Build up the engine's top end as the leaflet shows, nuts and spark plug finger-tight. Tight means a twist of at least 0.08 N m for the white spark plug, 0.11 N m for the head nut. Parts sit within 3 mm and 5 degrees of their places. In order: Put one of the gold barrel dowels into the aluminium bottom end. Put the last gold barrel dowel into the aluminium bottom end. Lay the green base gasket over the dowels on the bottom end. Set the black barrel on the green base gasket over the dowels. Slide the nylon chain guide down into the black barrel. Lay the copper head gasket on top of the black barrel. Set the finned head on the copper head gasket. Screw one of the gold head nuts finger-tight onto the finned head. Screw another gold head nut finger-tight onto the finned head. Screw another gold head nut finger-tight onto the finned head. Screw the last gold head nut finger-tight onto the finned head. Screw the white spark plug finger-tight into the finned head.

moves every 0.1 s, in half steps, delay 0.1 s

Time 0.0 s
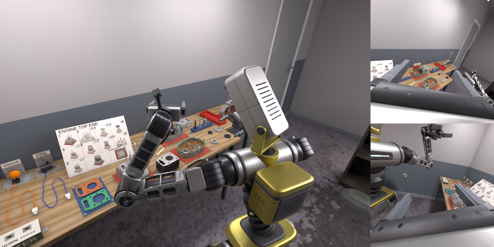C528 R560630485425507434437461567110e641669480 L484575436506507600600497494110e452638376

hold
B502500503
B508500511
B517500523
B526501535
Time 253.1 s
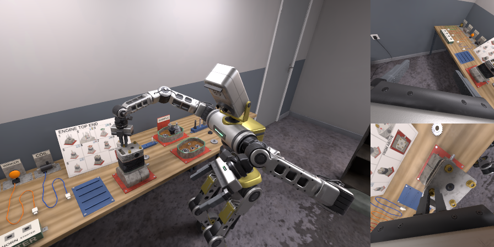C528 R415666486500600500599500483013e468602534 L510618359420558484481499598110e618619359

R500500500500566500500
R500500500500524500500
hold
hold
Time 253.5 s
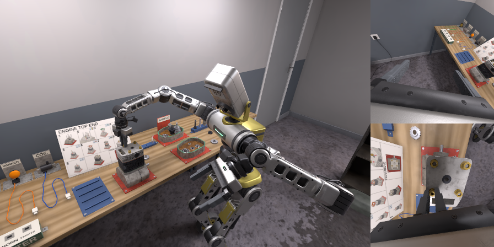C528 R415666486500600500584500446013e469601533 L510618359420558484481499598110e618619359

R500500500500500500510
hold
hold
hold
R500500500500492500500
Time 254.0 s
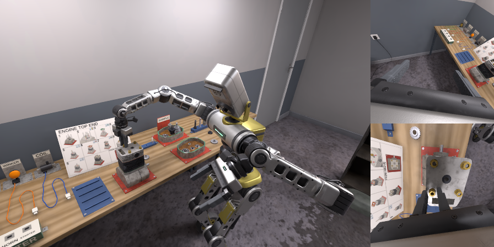C528 R415666486500600500584500446023e469601533 L510618359420558484481499598110e618619359

R500500498500452500500
R500500498500408500500
R500500500500386500500
R500500500500382500500
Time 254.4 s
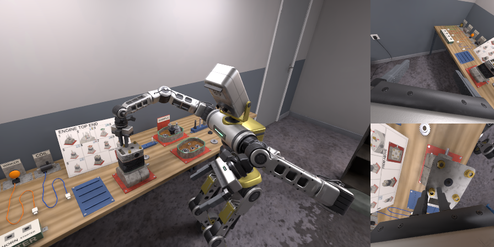C528 R415666486500600500597500477023e468602534 L510618359420558484481499598110e618619359

R500500502500382500500
R500500500500382500500
R500500500500382500500e500504504
R500500500500382502500
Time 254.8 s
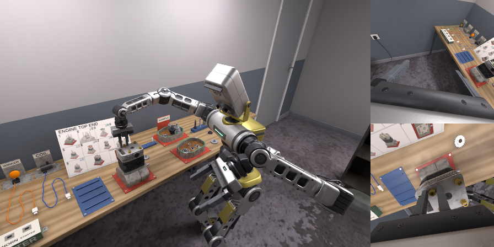C528 R415665486500600500580500560023e468605535 L510618359420558484481499598110e618619359

R500500500500382500500
R500500500500382500500
R498500500500382500500
R500500500500382500500
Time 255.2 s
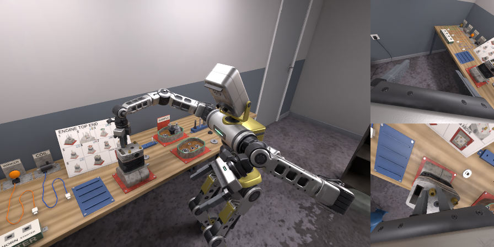C528 R415665486500600500506500600023e467607536 L510618359420558484481499598110e619618359

R500500500500382500500
R500500500500382500500
R500502500500382500500e500502500
R500500500500382500500
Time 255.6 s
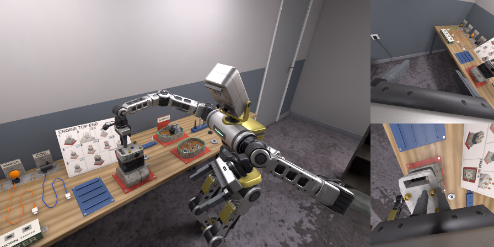C528 R415665486500600500427500569023e467609536 L510618359420558484481499598110e619618359

R500498500500382500500
R500500500500382500500
R500500500500382500500
R500502500500382500500
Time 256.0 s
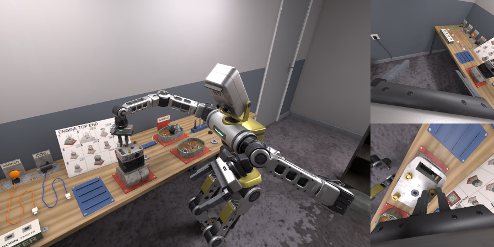C528 R415665486500600500401500489023e466610537 L510618359420558484481499598110e619618359

R500500500500382500500
R500500500500382500500e500500500
R500500500500382500500
R500500500500388500500
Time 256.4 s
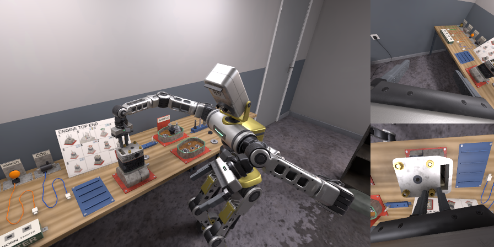C528 R415666486500600500445500417023e466611537 L510618359420558484481499598110e619619359

R500500500500430500500
R500500500500474500500
R500500500
hold
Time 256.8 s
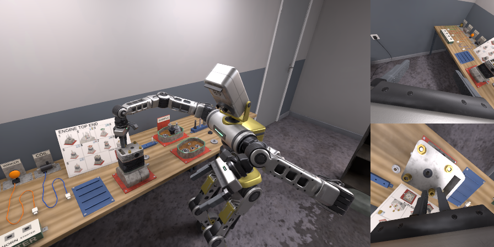C528 R415665486500600500495500400023e466612537 L510618359420558484481499598110e619619359

hold
hold
R500500500500500500477
hold
hold
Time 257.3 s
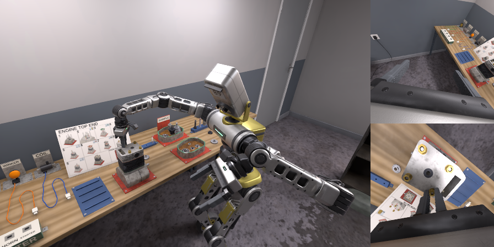C528 R415666486500600500495500400013e466612537 L510618359420558484481499598110e619619359

hold
R500500498500526500500
R500500498500572500500
R500500498500606500500
R500500498500616500500
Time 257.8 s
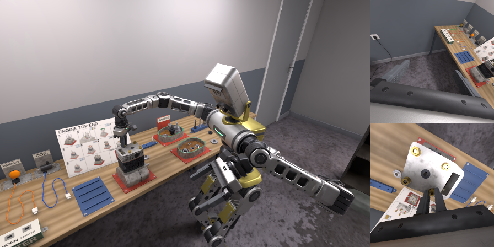C528 R415666486500600500471500404013e466612537 L510618360420558484481499598110e619619359

R500500498500618500500e504486498
R500500498500618500500
R500500498500618500500
R500500498500618500500
